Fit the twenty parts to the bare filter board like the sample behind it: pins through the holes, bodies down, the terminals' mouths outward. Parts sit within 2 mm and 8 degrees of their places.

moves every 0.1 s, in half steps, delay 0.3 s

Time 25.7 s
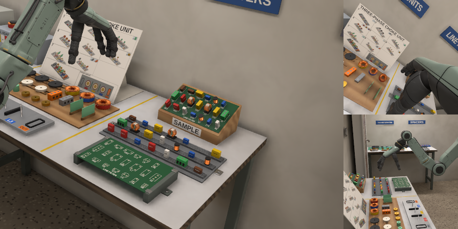C526 R449595531500600500558500582115t519487648i527625649m505626650r484626645e399599455

hold
Rm500498500
Ri497500500m500477498r500488501
Ri495500500m501448482r500451492
Ri493500499m502435455r502430465
Rm502452449r503439438
Rm502479463r504471444
Rm501495485
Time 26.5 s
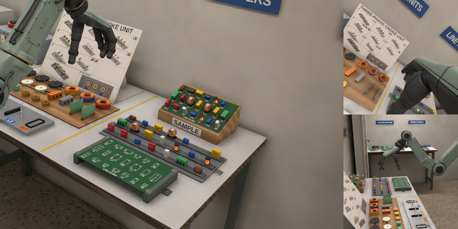C526 R449595531500600500558500582093t519487648i522624649m506574631r483577636e399599455

Rm501498492
Rm500500494
R500496500m500500496r500500499
R500486500e500486500
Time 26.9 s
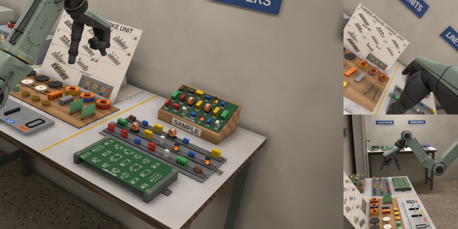C526 R449595531500600500558500582080t520487647i520621650m508552592r487548581e399599455

R500470500e499470499
R500458500e500458500
R499450499e503454503
R500450500e504454504
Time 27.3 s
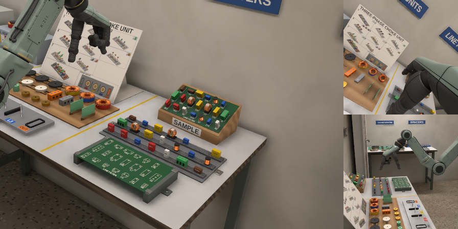C526 R449590531500600500558500582081t520487647i520621650m508552590r487548580e399595455

R500454500e501458501
R500460500e500460500
R500462500e499462499
R500460500e500460500
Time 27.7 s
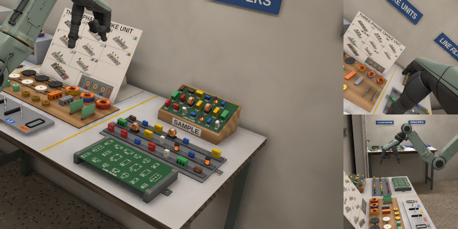C526 R449579531500600500558500582081t520487647i520621650m508552590r487548580e400585456

R500460500e500460500
R500462500e499462499
R500462500e499462499
R500462500e500460500
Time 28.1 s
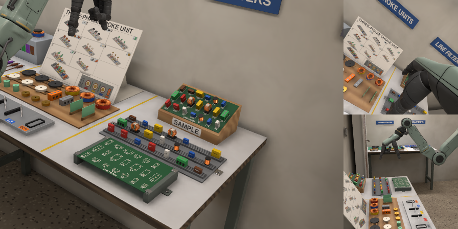C526 R449571531500600500558500582081t520487647i520621650m508552590r487548580e400576456

R500468500e497464497
R500480500e496474496
R500492500e497488497
hold
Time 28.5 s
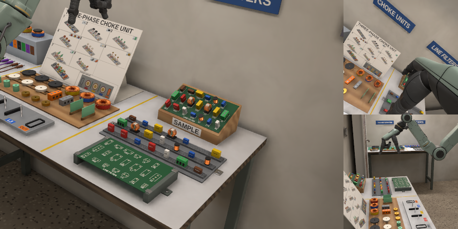C526 R449563531500600500558500582081t520487647i520621650m508552590r487548580e400568455

hold
hold
hold
B500500499
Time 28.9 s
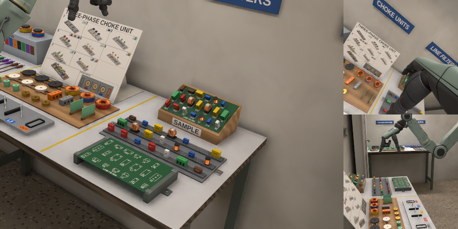C526 R449563531500600500558500582081t520487647i520621650m508552590r487548580e399566455

B500500492
B500500479
R503500497 B500500467
B500500457
B500500449
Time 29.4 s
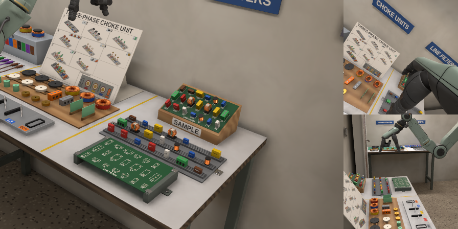C526 R451563529500600500559500581081t520487647i520621650m508552590r487548580e401566453

R501498499 B500500444
B500500442
B500500443
B500500446
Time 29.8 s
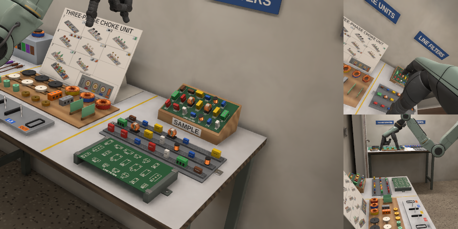C526 R471563513500600500570500572081t520487647i520621650m508552590r487548580e411566444

B500500452
B500500461
R499500501 B500500472
R497500503 B500500484
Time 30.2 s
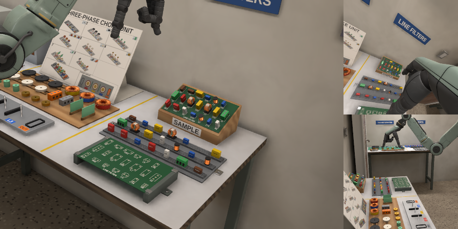C526 R491562489500600500581500558081t520487647i520621650m508552590r487548580e421566433

R496500504 B502500493
B512500494
B526500487
B538499479
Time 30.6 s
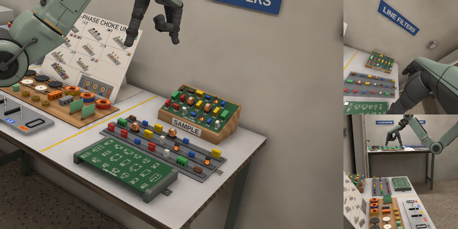C526 R499562478500600500585500552081t520487647i520621650m508552590r487548580e423566428

R514508503 B545499475
B545499477
B538499480
B526500486
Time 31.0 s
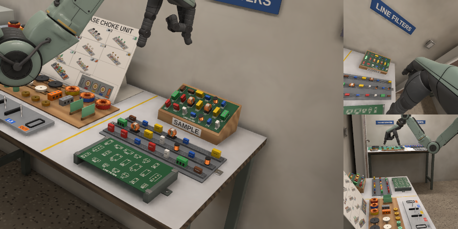C526 R517563477500600500588500547081t520487647i520621650m508552590r487548580e439566432

B512500494
hold
R493496498
hold
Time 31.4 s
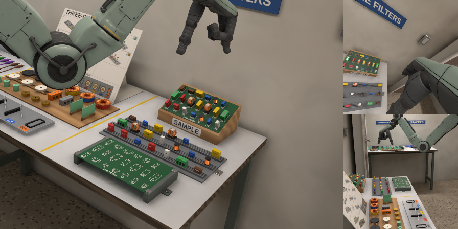C526 R533563476499600500590501543081t520487647i520621650m508552590r487548580e452566434

hold
hold
hold
hold
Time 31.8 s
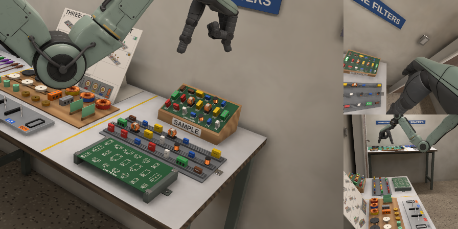C526 R531562475500600500590500543081t520487647i520621650m508552590r487548580e451566433

R489510499t500501500i500499500
R482528501500498500500t500504501i500496500
R470546500500494500500t500508501i500494500
R459560500500488500500t500510501i500494499
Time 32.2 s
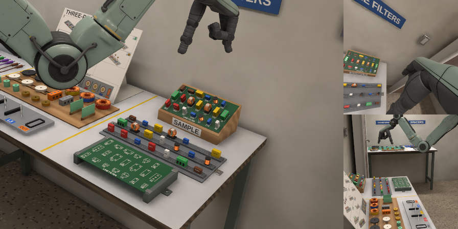C526 R531563475500600500590500543081t520487647i520621650m508552590r487548580e450567433

R448576499500478500500t500511500
R442584499500472500500t500511500i500495499
R442588499500468500500t500511500i500493500
R441590500501464501500t500511500i500490500
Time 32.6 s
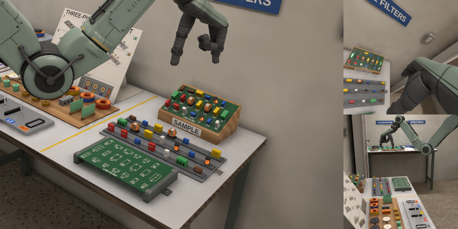C526 R522577476500600500585500552064t520498649i520610650m508552590r487548580e440576429

R441588500501464501500t500511500i500489500
R443586500500468500500t500511500i500489500
R446580500500474500500t500510500i500490500
R453568499501482501500t500510500i500489500
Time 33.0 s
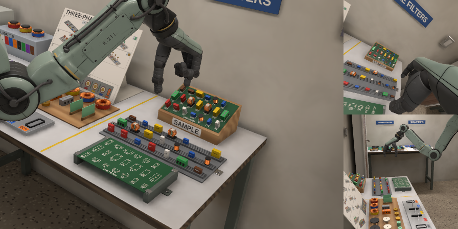C526 R510594476500600500571500570048t520510649i520601650m508552590r487548580e425585421

R465552500501490501500t500509500i500489500
R475540499500494500500t500509500i500489500
R484526501t500510500i500494500
R490514501t500505500
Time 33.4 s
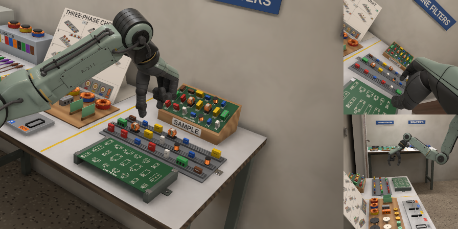C526 R499610475500600500558500582029t520522649i520588650m508552590r487548580e413589416

Rt500503499i501493499m500500499r500500499
Rt499500500i500497500m500501500r499500500
Rt500503500m500501500
Rt500506499i500495499m500500499r500500499
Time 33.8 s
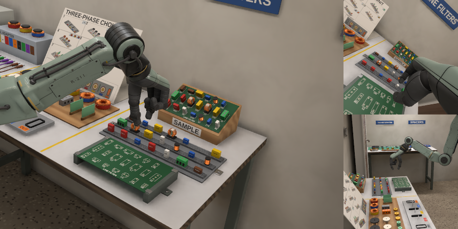C526 R496616476500600500556500583016t520532649i520580650m508552590r487548580e410590415

Rt500501500i500501500m500499500r501500500
Rt500501500
R500502500t500499501m500500501r500500501
R504510507
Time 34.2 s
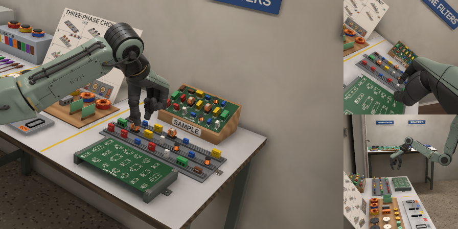C526 R496615476500600500556500583009t520536648i521574650m508553589r487548579e410590415

R508520517
R514530530501504499500
R519540542501506499500
R524550553503508497500
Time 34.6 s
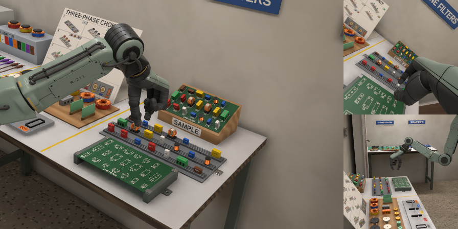C526 R497618477500600500556500583011t520535649i521578650m508553590r487548580e411590416

R527558559504512496500
R520562549503510497500
R514560533503508497500
R508550517
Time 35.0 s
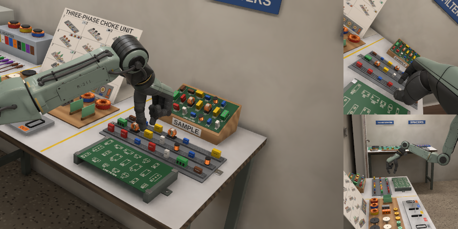C526 R502629488501600501562498579011t520535649i521578650m508553590r487548580e413589419

R502538509
R501524501
R500514500501502499500
hold
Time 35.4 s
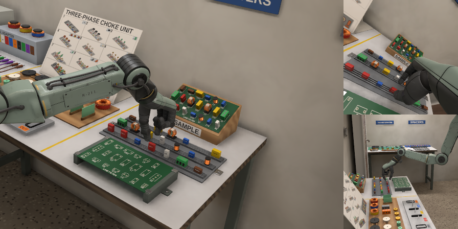C526 R504639493502600502564497576011t520535649i521578650m508553590r487548580e414588421

hold
hold
hold
hold
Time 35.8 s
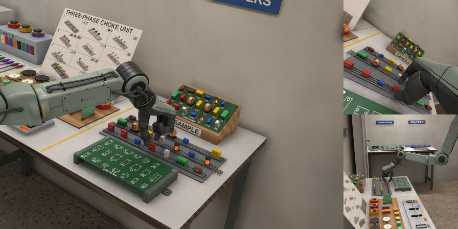C526 R504642494502600503565496576011t520535649i521578650m508553590r487548580e414588421

R500512500501498499500t500505500i500496500
R500522500t500506500i500495500
R500522497t500506500i501494500
R501514499t500506500i501494500
R500506500t500505500i501494500
Rt500505500i501494500
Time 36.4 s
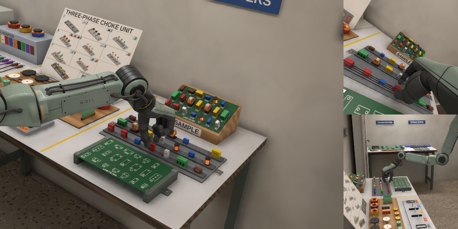C526 R504645494503600503564496576005t520539649i521574650m508553590r487548580e414588420

Rt500501499i500498499
Rt501508497i501493497m500500498r500500498
Rt501514495i502487495m500499496r500500496
Rt502519493i503483493
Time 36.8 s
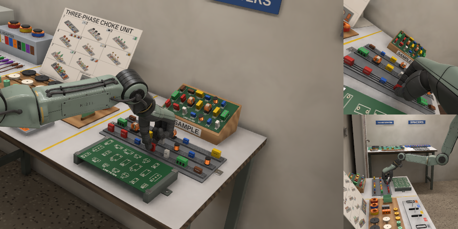C526 R504646493503600503564496576000t520543649i522569651m508553590r487548580e414588420

Ri503483494m500500496r500500496
Rt502517494m500500496r500500497
R500492500m500500496r500500497
R496484498500504500500m500500496r500500497
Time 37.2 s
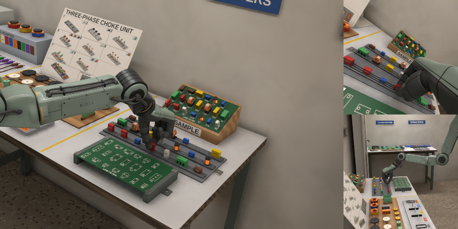C526 R504646493503600503564496576000t520545648i522568650m508552586r487548576e414588420

R482476492500516500500
R468472486500530500500m500500496r500501497
R458474481500542500500
R453482478500548500500m500500497r500501497
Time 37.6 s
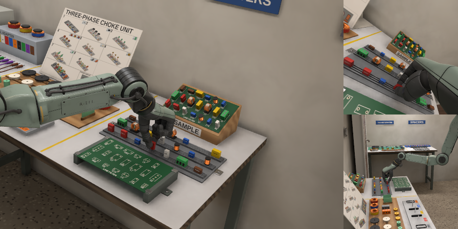C526 R503643493503600503569496573000t520545648i523568650m508552581r487549572e411589419

R450486478500550500500
R450488478500550500500m500501498r500501498
R450488478499550499500
R447490475497554500500
